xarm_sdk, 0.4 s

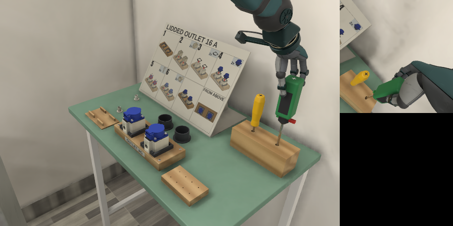R 105 -750 250, -13 -5 -99, 23 -97 2, 36, tips 14 20 124, 23 70 126, 5 72 126. Base. Camera -371 -174 608, 75 -38 -54, -44 -90 1
arm.set_servo_cartesian([105.0, -749.7, 250.4, 179.0, 8.2, 13.2])
arm.set_gripper_position(318)
arm.move_thumb(13.5, 20.2, 124.2)
arm.move_index(22.9, 69.8, 125.5)
arm.move_middle(4.6, 72.3, 125.7)
base.move(0.0, 0.0, 0.0)

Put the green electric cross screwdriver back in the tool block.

arm.set_servo_cartesian([105.3, -749.5, 209.1, 179.0, 8.3, 13.1])
arm.set_gripper_position(190)
arm.move_thumb(16.4, 60.0, 108.5)
arm.move_index(21.3, 51.2, 120.2)
arm.move_middle(4.9, 49.4, 115.9)
